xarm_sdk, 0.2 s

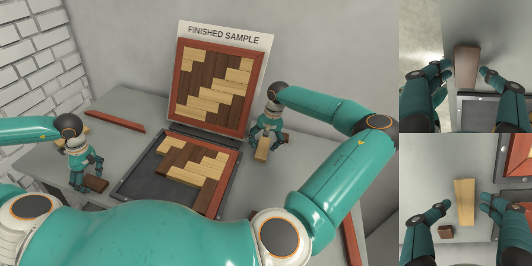R 540 -313 55, 0 0 -100, 30 95 0, 53, tips 0 -36 145, 12 34 147, -12 34 146. L 346 284 24, -2 0 -100, 95 -31 -2, 52, tips 0 35 145, 12 -34 147, -12 -34 147. Base. Camera -117 -88 680, 75 3 -66, 6 -100 3
right.set_servo_cartesian([539.6, -312.7, 55.3, -179.8, 0.2, 162.3])
right.set_gripper_position(356)
right.move_thumb(0.0, -35.6, 145.1)
right.move_index(11.5, 34.4, 146.6)
right.move_middle(-11.5, 34.1, 146.4)
left.set_servo_cartesian([345.8, 283.8, 24.2, -179.1, 0.5, 72.0])
left.set_gripper_position(352)
left.move_thumb(0.0, 35.1, 145.2)
left.move_index(11.5, -34.2, 146.6)
left.move_middle(-11.5, -34.2, 146.6)
base.move(0.0, 0.0, 0.0)

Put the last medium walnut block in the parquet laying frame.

right.set_servo_cartesian([539.5, -312.5, 55.4, -179.8, 0.2, 162.3])
right.set_gripper_position(357)
right.move_thumb(0.0, -35.9, 145.2)
right.move_index(11.5, 34.7, 146.7)
right.move_middle(-11.5, 34.5, 146.5)
left.set_servo_cartesian([345.1, 283.5, 20.9, -179.1, 0.5, 72.0])
left.set_gripper_position(355)
left.move_thumb(0.0, 35.4, 145.2)
left.move_index(11.5, -34.1, 146.7)
left.move_middle(-11.5, -34.1, 146.7)
base.move(0.1, 0.0, 0.0)
